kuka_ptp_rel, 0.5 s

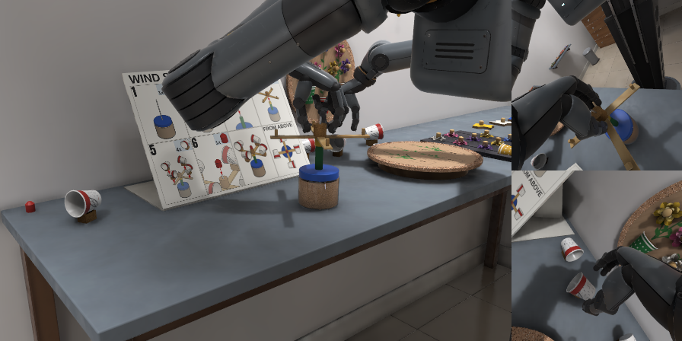R joints 45 62 -57 94 65 -43 12, 650 -237 88, 0 -1 -100, 86 51 -1, 64, tips 16 6 123, 27 87 125, 6 87 124, -13 40 66. L joints 32 48 -33 126 99 -95 -60, 377 79 167, -2 -2 -100, 65 76 -2, 33, tips 17 -22 123, 26 -72 124, 6 -71 124, -13 -40 66. Torso joints 669. Base. Camera -357 727 360, 80 -54 -28, -56 -83 -1

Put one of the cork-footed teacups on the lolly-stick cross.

R: PTP_REL {A1 -0.05, A2 0.16, A3 0.04, A4 0.35, A5 -0.19, A6 -0.09, A7 0.27}
R: GRIP(63.6)
L: PTP_REL {A1 -3.87, A2 7.45, A3 11.99, A4 3.62, A5 4.60, A6 2.69, A7 9.79}
L: GRIP(63.5)
L: SET_thumb({thumb_x 0.6, thumb_y 15.8, thumb_z 0.1})
L: SET_index({index_x 1.4, index_y -15.2, index_z 0.1})
L: SET_middle({middle_x 0.0, middle_y -16.2, middle_z 0.1})
